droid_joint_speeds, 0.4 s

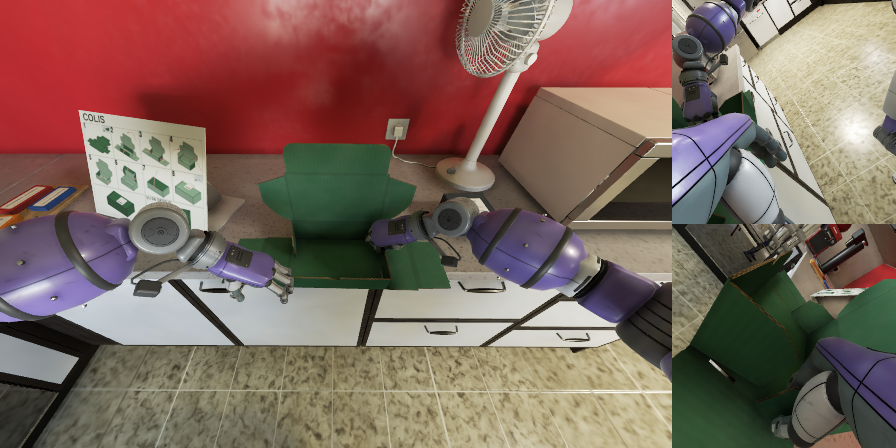R joints 64 48 -62 97 82 -45 -58, 500 -116 908, 35 5 -94, 7 99 7, 0, tips 12 35 124, 20 47 124, 4 50 124, -13 50 123. L joints 66 66 -65 121 95 -58 -45, 342 151 952, 0 0 -100, -1 100 0, 75, tips 15 -1 124, 21 -91 125, 4 -92 125, -12 -92 121. Torso joints 493. Base. Head 0 46. Camera 130 0 1386, 69 0 -72, 0 -100 0

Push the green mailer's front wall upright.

[-0.22, 0.14, -0.04, 0.41, -1.02, 0.40, 0.48, 1.00, 0.000, 0.000, 0.000, 0.000, 0.000, 0.000, 0.000, 0.000, 0.000, 0.000, 0.000, 0.000, 0.03, -0.08, 0.01, -0.12, 0.02, -0.05, -0.04, 0.22, 0.000, 0.000, 0.000, 0.000, 0.000, 0.000, 0.000, 0.000, 0.000, 0.001, 0.000, 0.002, 0.001, 0.000, 0.000, 0.000, 0.00, 0.00]
